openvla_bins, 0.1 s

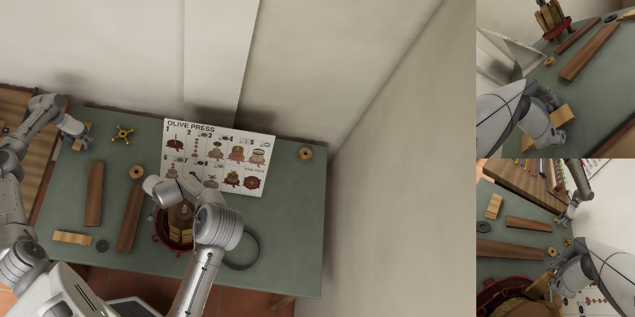R -281 134 1631, 13 37 92, -73 -59 35, 5, tips 16 37 134, 26 58 135, 6 58 136, -11 47 60. L -657 -66 1899, -11 43 90, -96 -28 2, 47, tips 13 -19 134, 26 -83 135, 7 -83 135, -11 -44 71. Base. Camera 1769, 11 -42 -90

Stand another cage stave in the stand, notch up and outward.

132 129 129 128 121 131 0 128 128 128 128 128 128 128 128 128 128 128 128 128 128 128 128 128 128 117 128 128 128 128 128 128 128 128 128 128 128 128 128 128 128
